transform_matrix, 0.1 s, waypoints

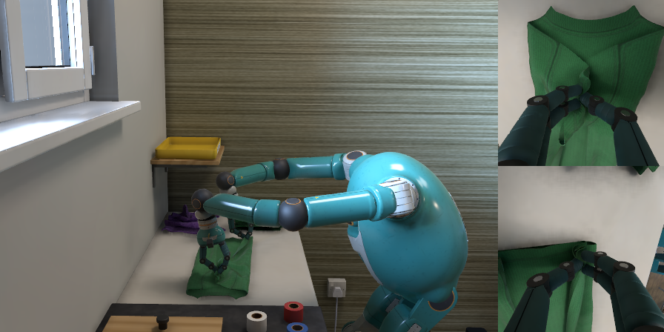R 525 -167 30, -34 1 -94, -94 2 34, 0, tips 0 -6 144, 12 8 146, -12 7 146. L 618 177 45, -20 -1 -98, 98 -2 -20, 0, tips 0 7 143, 12 -7 145, -12 -7 145. Base. Camera 557 1647 702, -2 -98 -21, -100 2 1
right matrix: -0.020 -0.941 -0.337 0.525 -1.000 0.018 0.010 -0.167 -0.004 0.337 -0.941 0.030; gripper: 0.000; thumb: 0.000 -0.006 0.144; index: 0.012 0.008 0.146; middle: -0.012 0.007 0.146
left matrix: 0.020 0.980 -0.200 0.618 1.000 -0.023 -0.009 0.177 -0.014 -0.199 -0.980 0.045; gripper: 0.000; thumb: 0.000 0.007 0.143; index: 0.012 -0.007 0.145; middle: -0.012 -0.007 0.145
base: 0.000 0.000 0.000

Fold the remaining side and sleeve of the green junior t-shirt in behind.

right matrix: -0.020 -0.946 -0.323 0.525 -1.000 0.018 0.010 -0.168 -0.003 0.323 -0.946 0.030; thumb: 0.000 0.003 0.140; index: 0.012 0.000 0.143; middle: -0.012 0.000 0.142
left matrix: 0.022 0.978 -0.206 0.618 1.000 -0.024 -0.009 0.177 -0.013 -0.206 -0.978 0.044; thumb: 0.000 0.000 0.140; index: 0.012 -0.001 0.143; middle: -0.012 -0.002 0.142
base: 0.001 0.000 0.000
